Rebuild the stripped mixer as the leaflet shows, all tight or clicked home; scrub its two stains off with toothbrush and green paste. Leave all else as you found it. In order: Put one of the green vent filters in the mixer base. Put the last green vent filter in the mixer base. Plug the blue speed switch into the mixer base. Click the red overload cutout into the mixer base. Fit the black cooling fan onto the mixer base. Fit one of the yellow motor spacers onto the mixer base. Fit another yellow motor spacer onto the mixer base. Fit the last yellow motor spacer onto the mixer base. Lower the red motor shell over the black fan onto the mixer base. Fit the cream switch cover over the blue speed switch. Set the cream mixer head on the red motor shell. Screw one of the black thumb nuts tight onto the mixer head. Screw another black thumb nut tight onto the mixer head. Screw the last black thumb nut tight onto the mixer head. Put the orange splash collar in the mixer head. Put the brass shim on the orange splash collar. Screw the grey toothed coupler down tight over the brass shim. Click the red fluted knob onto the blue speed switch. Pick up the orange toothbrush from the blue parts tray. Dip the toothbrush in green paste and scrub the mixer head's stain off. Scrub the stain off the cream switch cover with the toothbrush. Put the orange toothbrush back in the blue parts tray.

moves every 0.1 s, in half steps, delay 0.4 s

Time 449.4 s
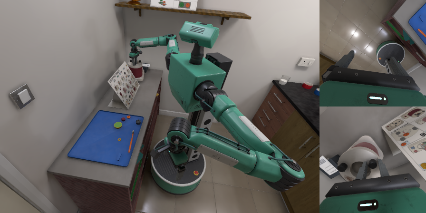C539 R442675640500600500453500412034e533604627 L522649336501600500463500593110e610616316

R502498499500390500500e500504500
R502498499500390500500
R503498501500390500500e503508501
R503496501500390500500
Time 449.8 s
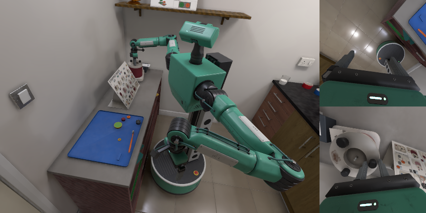C539 R442675640499600500543500410034e534605627 L522649336501600500463500593110e610616316

R502498499500390500500
R502498499500390500500e500504500
R502498499500388500500
R503498501500390500500e503508501
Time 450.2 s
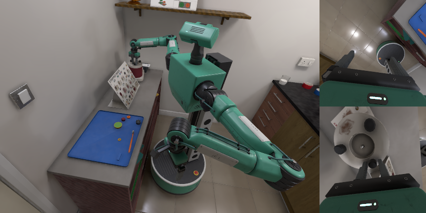C539 R442675640500600500596500471034e534606627 L522649336501600500463500593110e610616316

R503498501500390500500
R503498501500398500500
R503498501500436500500e496504501
R502496499500476500500
